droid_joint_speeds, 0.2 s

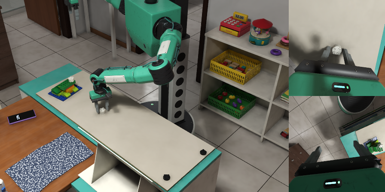R joints 110 77 -82 125 -69 110 -128, 404 -373 324, -1 0 -100, 0 100 0, 110. L joints 93 52 -113 111 84 -71 -36, 526 261 37, 0 1 -100, 99 -11 0, 44. Torso joints 564. Base. Camera 1081 1679 1224, -40 -70 -59, -86 51 -1

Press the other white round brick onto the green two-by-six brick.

[0.00, 0.00, 0.00, 0.00, 0.00, 0.00, 0.00, 0.00, -0.04, -0.01, -0.01, -0.01, -0.03, 0.03, 0.01, 0.60, 0.000, 0.000, 0.000, 0.00]
